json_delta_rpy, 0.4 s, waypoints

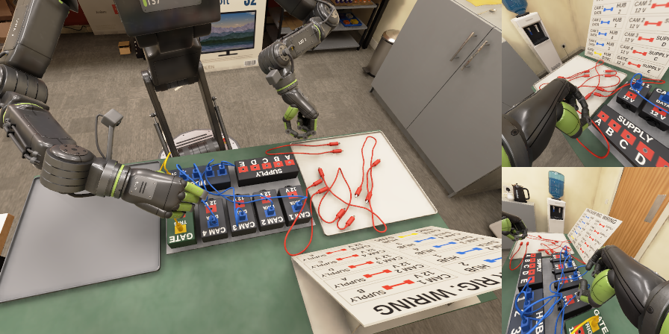R 586 -125 174, -6 56 -82, 76 57 33, 11, tips 17 29 106, 17 66 108, 6 44 74, -10 40 66, -21 39 60. L 510 193 121, 33 -25 -91, -66 -75 -4, 0, tips 17 -40 106, 19 -51 108, 6 -44 68, -10 -41 61, -21 -40 55. Base. Camera 844 -145 625, -49 28 -82, 44 90 5

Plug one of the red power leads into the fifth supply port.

{"right": {"position": {"x": 1.2, "y": 4.7, "z": -0.1}, "rotation": {"roll": -0.2, "pitch": 0.1, "yaw": 0.0}, "thumb": {"thumb_x": -0.1, "thumb_y": 0.2, "thumb_z": 0.0}, "index": {"index_x": -0.1, "index_y": -0.1, "index_z": -0.2}, "middle": {"middle_x": -0.3, "middle_y": 0.4, "middle_z": -0.5}, "ring": {"ring_x": -0.1, "ring_y": 0.0, "ring_z": -0.1}, "little": {"little_x": 0.3, "little_y": 0.0, "little_z": 0.2}}, "left": {"position": {"x": 1.1, "y": 4.4, "z": -1.7}, "rotation": {"roll": -0.2, "pitch": 0.1, "yaw": 0.0}, "thumb": {"thumb_x": 0.0, "thumb_y": -1.1, "thumb_z": -1.0}, "index": {"index_x": 0.6, "index_y": 2.3, "index_z": -1.4}, "middle": {"middle_x": -0.1, "middle_y": 0.0, "middle_z": 0.4}, "ring": {"ring_x": -0.1, "ring_y": -0.1, "ring_z": -0.3}, "little": {"little_x": 0.3, "little_y": 0.0, "little_z": 0.0}}, "base": {"forward": -1.1, "left": -7.1, "turn_left": 1.2}}
